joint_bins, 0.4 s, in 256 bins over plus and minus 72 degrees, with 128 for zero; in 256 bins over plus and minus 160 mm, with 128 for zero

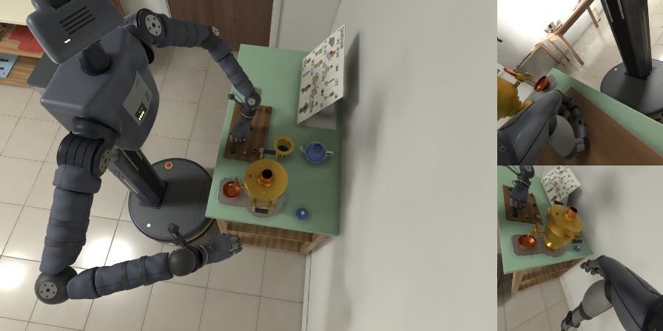R joints -9 70 -1 116 81 -54 -22, 428 -341 268, 0 0 -100, 73 68 0, 96, tips 15 -12 123, 21 106 124, 4 106 125, -13 107 122, -28 104 102. L joints 32 45 -74 75 104 -55 -104, 368 212 4, -1 -5 -100, 34 94 -5, 9, tips 17 -29 106, 18 -62 108, 6 -44 68, -10 -40 60, -21 -40 54. Torso joints 826. Base. Camera 542 -484 1313, -7 40 -92, 98 19 1

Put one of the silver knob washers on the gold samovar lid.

127 128 128 128 128 128 128 255 128 128 128 128 128 128 128 128 128 128 128 128 128 128 128 129 131 128 134 127 128 132 0 128 128 128 128 128 128 128 127 126 128 128 127 128 127 127 128 128 128 128
